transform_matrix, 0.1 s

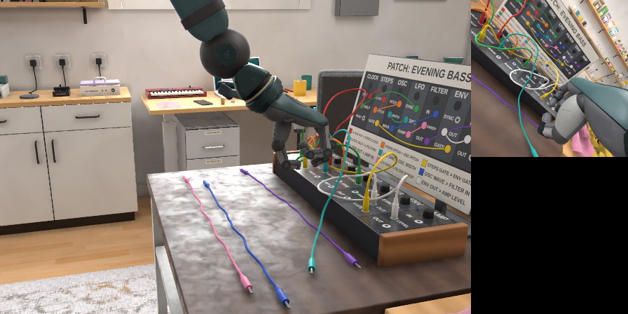R 549 -321 949, 5 -14 -99, 88 -46 11, 8, tips 18 31 106, 18 64 108, 6 44 74. Camera -10 -821 1188, 61 75 -28, 77 -63 -1
matrix: 0.468 0.883 0.050 0.549 0.878 -0.457 -0.142 -0.321 -0.102 0.110 -0.989 0.949; gripper: 0.008; thumb: 0.018 0.031 0.106; index: 0.018 0.064 0.108; middle: 0.006 0.044 0.074

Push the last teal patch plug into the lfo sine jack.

matrix: 0.586 0.810 0.028 0.524 0.810 -0.583 -0.063 -0.348 -0.035 0.060 -0.998 0.938; index: 0.017 0.064 0.108
